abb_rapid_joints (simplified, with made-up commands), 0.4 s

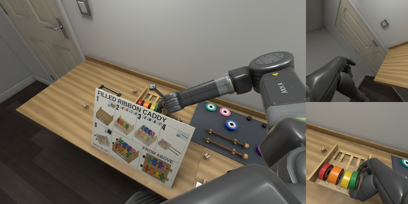R joints 82 47 -119 109 31 -61 149, 475 -208 75, 21 39 -90, 65 -74 -17, 33, tips 15 14 124, 15 79 125, 7 45 63, -10 43 56, -22 41 51. L joints -6 48 40 115 62 -58 -5, 439 500 335, 57 0 -82, -82 0 -57, 72, tips 15 12 123, 15 -105 124, 6 -44 74, -10 -40 66, -22 -39 60. Torso joints 381. Base. Head -20 50. Camera 64 -25 669, 60 -22 -77, -34 -94 0
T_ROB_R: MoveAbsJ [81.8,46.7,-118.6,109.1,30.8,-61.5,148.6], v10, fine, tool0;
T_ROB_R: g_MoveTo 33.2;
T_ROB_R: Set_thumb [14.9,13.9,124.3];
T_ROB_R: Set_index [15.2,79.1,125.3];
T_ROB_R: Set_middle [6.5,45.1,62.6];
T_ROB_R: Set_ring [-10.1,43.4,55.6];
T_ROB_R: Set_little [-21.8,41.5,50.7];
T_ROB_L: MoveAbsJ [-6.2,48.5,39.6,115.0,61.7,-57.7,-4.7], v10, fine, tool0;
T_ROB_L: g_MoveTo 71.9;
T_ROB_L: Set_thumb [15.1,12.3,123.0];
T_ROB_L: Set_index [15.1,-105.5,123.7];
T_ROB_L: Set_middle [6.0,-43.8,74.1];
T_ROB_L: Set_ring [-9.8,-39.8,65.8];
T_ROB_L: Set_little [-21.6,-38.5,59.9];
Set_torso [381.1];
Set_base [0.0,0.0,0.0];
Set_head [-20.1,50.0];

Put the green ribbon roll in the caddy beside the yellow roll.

T_ROB_R: MoveAbsJ [76.9,48.6,-116.2,110.4,22.3,-62.9,150.9], v50, fine, tool0;
T_ROB_R: g_MoveTo 17.7;
T_ROB_R: Set_thumb [16.3,30.0,122.2];
T_ROB_R: Set_index [16.5,63.8,123.3];
T_ROB_R: Set_middle [6.6,44.9,63.0];
T_ROB_R: Set_ring [-10.4,42.8,55.6];
T_ROB_R: Set_little [-21.1,40.7,51.6];
T_ROB_L: g_MoveTo 71.7;
T_ROB_L: Set_thumb [15.0,12.0,123.1];
T_ROB_L: Set_index [15.4,-105.7,124.2];
T_ROB_L: Set_middle [6.1,-43.7,74.0];
T_ROB_L: Set_ring [-9.9,-39.9,65.7];
T_ROB_L: Set_little [-21.3,-38.5,59.8];
Set_base [0.0,0.2,0.0];
